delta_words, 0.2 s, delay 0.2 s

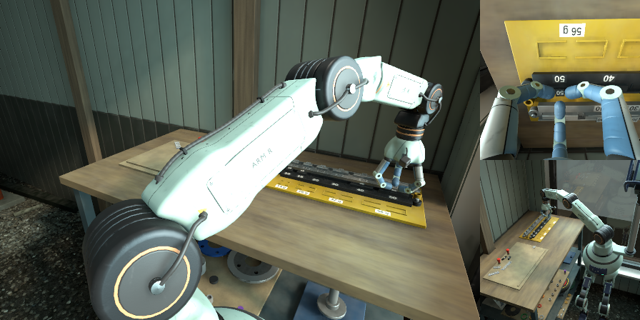R 430 370 658, 0 100 0, -51 0 86, 18, tips 0 -17 133, 15 9 133, -15 8 133. Base. Camera 414, 0 40 92, 100 0 0

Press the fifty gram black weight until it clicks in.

R down 4 close 14t500507500i493495500m507496500
